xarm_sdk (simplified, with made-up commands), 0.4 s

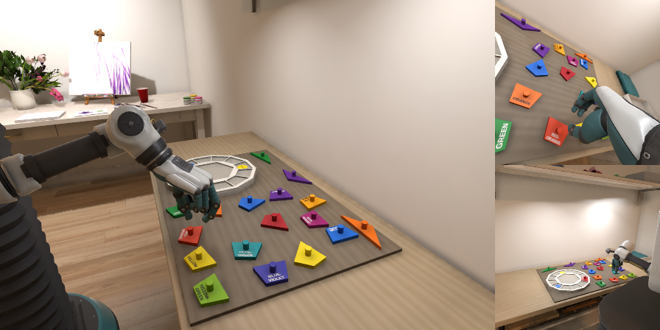R 473 -463 75, 0 -1 -100, 77 -63 1, 23, tips 15 28 125, 24 66 126, 6 65 126, -10 40 66, -21 39 59. Base. Camera 269 -954 407, 52 76 -39, 82 -58 -3
arm.set_servo_cartesian([473.2, -463.3, 75.4, 179.5, 0.4, 50.6])
arm.set_gripper_position(201)
arm.move_thumb(15.0, 27.9, 124.6)
arm.move_index(24.0, 65.7, 125.7)
arm.move_middle(6.0, 65.3, 125.6)
arm.move_ring(-9.9, 40.1, 65.8)
arm.move_little(-21.4, 39.3, 59.3)
base.move(0.0, 0.0, 0.0)

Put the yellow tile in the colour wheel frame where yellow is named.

arm.set_servo_cartesian([439.3, -525.6, 69.8, 180.1, -0.3, 64.4])
arm.set_gripper_position(202)
arm.move_thumb(15.1, 27.4, 124.6)
arm.move_index(24.0, 65.8, 125.7)
arm.move_little(-21.0, 39.3, 58.8)
base.move(0.0, -0.1, 0.0)
